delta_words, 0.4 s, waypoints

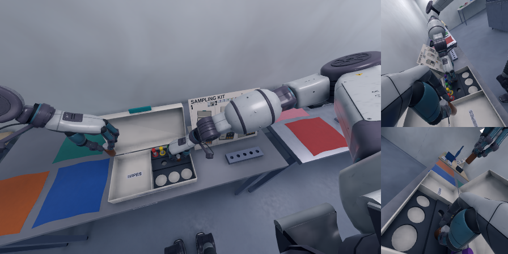R -63 609 309, -9 99 9, -99 -8 -7, 11, tips 21 41 153, 30 73 154, 5 72 155. L -309 397 244, 0 100 0, -91 0 -41, 11, tips 22 -41 153, 30 -71 154, 6 -73 154. Base. Head -14 50. Camera 673, 0 77 64, 100 0 0

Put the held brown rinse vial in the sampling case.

R open 5t500498500i500503500m500503500 L right 0 close 11t502486496i499510496m500506497 B500500500 E500500
